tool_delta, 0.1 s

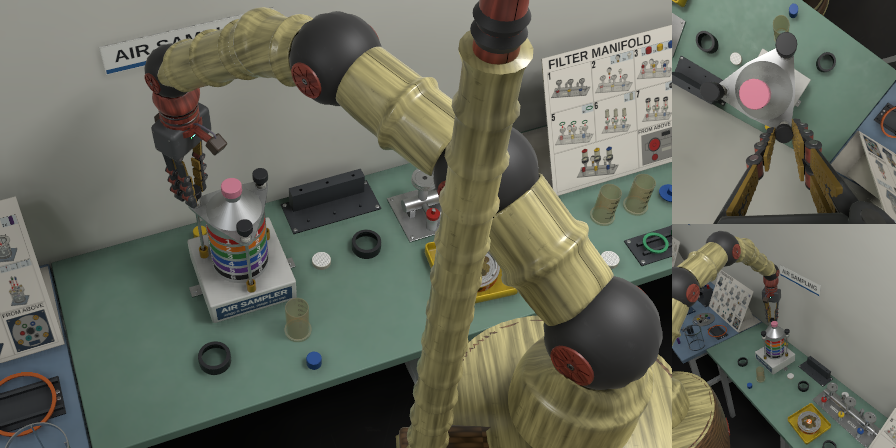R -248 1240 1067, 0 100 1, -58 0 -81, 26. Base. Camera 1500, 0 78 62, 100 -1 0

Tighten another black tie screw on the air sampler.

R500500500500500500492 B500500500
